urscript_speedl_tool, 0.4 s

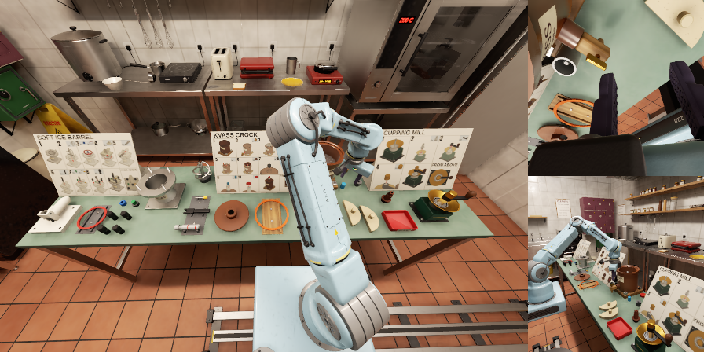R 333 544 482, 0 100 1, 78 1 -63, 44. Base. Head 0 49. Camera 722, 0 75 66, 100 0 0

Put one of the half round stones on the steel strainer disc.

speedl(in_tool([-0.050, 0.098, 0.109, 0.00, -0.01, 0.68]), a=5)
rq_move(100)
set_base([0.000, 0.000, 0.000])
set_head([0.00, 0.00])
